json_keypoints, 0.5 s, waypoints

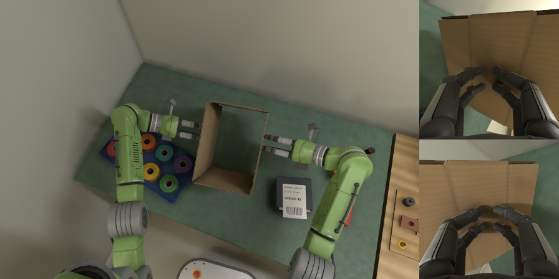R 595 -72 1066, 21 90 -37, 41 -43 -81, 12, tips 19 -13 146, 18 15 146, -18 15 147, -18 -13 146. L 587 142 1058, 19 -91 -37, -42 -42 80, 12, tips 18 13 145, 18 -15 146, -18 -15 146, -18 14 146. Base. Camera 195 -40 1901, 40 17 -90, 26 -96 -6
{"right": {"points": [569.2, -180.2, 1110.5, 588.3, -64.9, 1079.1, 601.5, -78.7, 1053.0], "thumb": [18.5, -13.2, 145.7], "index": [18.4, 15.1, 146.5], "middle": [-18.4, 15.1, 146.7], "ring": [-18.4, -12.7, 146.0]}, "left": {"points": [563.9, 250.7, 1103.2, 580.5, 135.1, 1071.3, 594.0, 148.5, 1045.7], "thumb": [18.2, 12.7, 145.4], "index": [18.4, -15.1, 146.4], "middle": [-18.4, -14.9, 146.4], "ring": [-18.4, 14.2, 146.3]}, "base": [0.0, 0.0, 0.000]}

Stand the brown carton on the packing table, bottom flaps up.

{"right": {"points": [538.5, -170.5, 1082.1, 540.5, -53.3, 1049.6, 541.3, -70.4, 1013.0], "thumb": [18.5, -21.3, 148.8], "index": [18.4, 14.6, 147.2], "middle": [-18.4, 15.2, 147.0], "ring": [-18.4, -21.2, 148.0]}, "left": {"points": [528.8, 253.4, 1079.4, 528.9, 135.6, 1048.2, 530.0, 153.7, 1009.4], "thumb": [18.2, 24.3, 149.7], "index": [18.4, -14.6, 146.5], "middle": [-18.4, -15.2, 146.7], "ring": [-18.4, 17.6, 147.9]}, "base": [0.1, 0.0, 0.000]}
